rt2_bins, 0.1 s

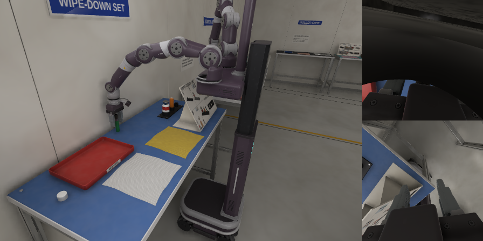R 222 -422 270, 0 0 -100, -59 -81 0, 53. L 566 319 63, 1 0 -100, -1 -100 0, 57. Base. Camera -212 1144 608, 36 -82 -44, -91 -41 2

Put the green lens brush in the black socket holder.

0 128 128 128 128 128 128 111 129 128 127 128 128 128 210 128 128 128
